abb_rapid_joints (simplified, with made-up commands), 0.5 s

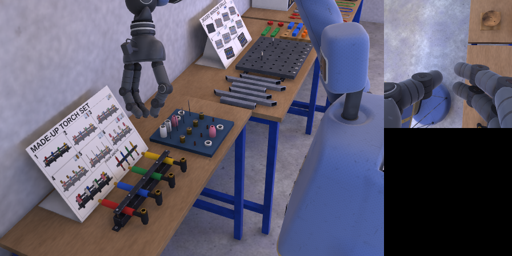R joints 153 8 -112 97 -3 64 -126, 474 310 459, -27 44 -85, 96 12 -25, 14, tips 0 -19 176, 15 17 178, -15 17 178. Torso joints 506. Base. Camera -79 963 998, 45 -68 -58, -86 -52 -5
MoveAbsJ [152.6,8.4,-112.2,96.5,-3.3,63.5,-126.1], v10, fine, tool0;
g_MoveTo 13.8;
Set_thumb [0.0,-18.9,176.3];
Set_index [15.2,17.4,177.9];
Set_middle [-15.2,17.4,177.9];
Set_torso [505.9];
Set_base [0.0,0.0,0.0];

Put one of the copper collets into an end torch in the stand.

MoveAbsJ [147.4,17.6,-116.4,107.7,-27.9,50.3,-124.2], v500, fine, tool0;
g_MoveTo 13.6;
Set_thumb [0.0,-19.8,176.3];
Set_index [15.2,17.5,177.8];
Set_middle [-15.2,17.5,177.8];
